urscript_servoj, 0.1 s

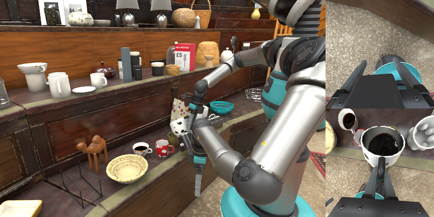R joints 59 71 -92 112 62 -54 -104, 357 -266 158, 21 10 -97, -43 -88 -18, 14. L joints 29 37 -66 114 41 -92 66, 277 93 110, 0 0 -100, 0 -100 0, 80. Torso joints 20. Camera 251 692 631, 24 -90 -35, -97 -25 -1
servoj([1.0339, 1.2387, -1.5970, 1.9600, 1.0849, -0.9392, -1.8154]) # right
rq_move(211) # right
servoj([0.5101, 0.6379, -1.1546, 1.9961, 0.7175, -1.6072, 1.1574]) # left
rq_move(0) # left
set_torso([0.020])

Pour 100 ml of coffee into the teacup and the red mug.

servoj([1.0292, 1.2231, -1.5969, 1.8851, 1.1961, -0.9152, -1.9129]) # right
rq_move(255) # right
